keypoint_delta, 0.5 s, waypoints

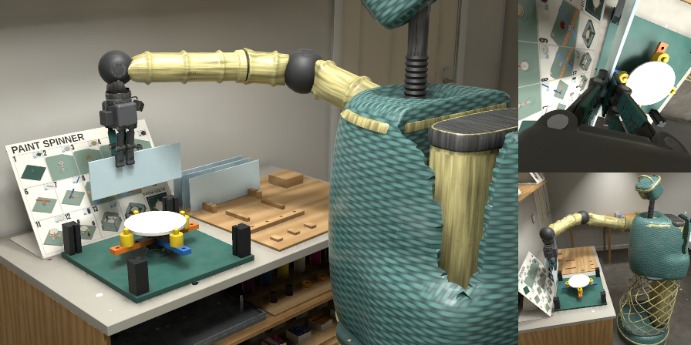R -349 506 1781, 1 100 -1, 67 -2 -74, 4. Base. Camera 731, 0 29 96, 100 1 0

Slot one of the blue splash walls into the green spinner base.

R463528464502499497495500503 B500500500
